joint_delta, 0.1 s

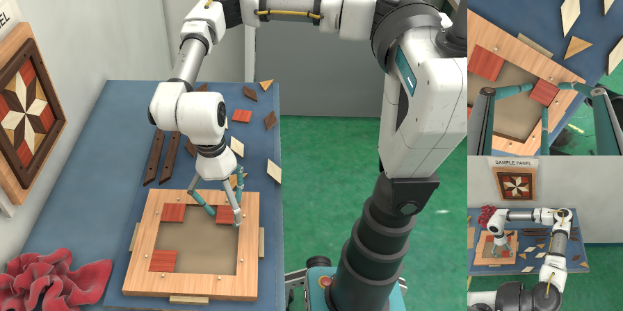R joints 90 23 -100 103 -87 81 81, 388 28 42, -13 0 -99, -99 2 13, 64, tips 0 -38 199, 34 19 199, -34 19 199. Torso joints 340. Base. Camera 336 621 799, 4 -72 -70, -100 -4 -2

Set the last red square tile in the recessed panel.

R500501500512498499511501t500500500i500500500m500501500 B500500500
